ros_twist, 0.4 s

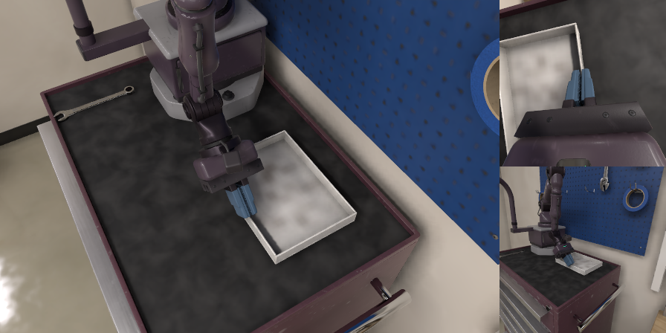R 341 -104 1000, 71 0 -71, 0 -100 0, 3. Camera 690 -290 1614, -54 30 -79, 50 86 -1

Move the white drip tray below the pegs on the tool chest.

twist: {linear: {x: 0.006, y: 0.012, z: -0.013}, angular: {x: 0.00, y: 0.00, z: 0.00}}
gripper: {position: 0.000}
